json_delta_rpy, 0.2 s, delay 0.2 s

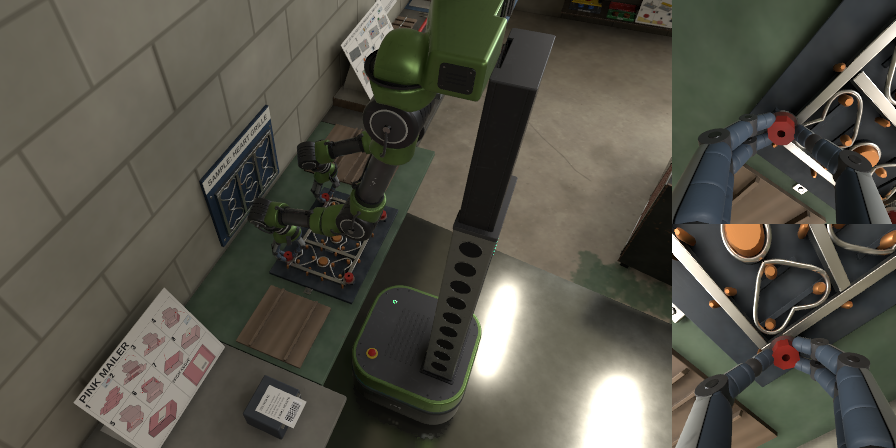R 445 -111 846, 3 5 -100, 50 86 6, 18, tips 0 -18 144, 12 18 146, -12 17 146. L 443 182 845, 6 3 -100, -81 -59 -6, 18, tips 0 17 144, 12 -18 146, -12 -18 147. Base. Camera -174 1029 2211, 29 -58 -76, -91 -42 -4

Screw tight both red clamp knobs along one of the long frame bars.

{"right": {"position": {"x": -0.5, "y": 0.3, "z": 0.0}, "rotation": {"roll": 0.2, "pitch": 0.2, "yaw": -23.8}, "grip": 0.02}, "left": {"position": {"x": 0.7, "y": 0.6, "z": -0.1}, "rotation": {"roll": 0.1, "pitch": 0.0, "yaw": -24.1}, "grip": 0.02}, "base": {"forward": 0.0, "left": 0.3, "turn_left": 0.0}}
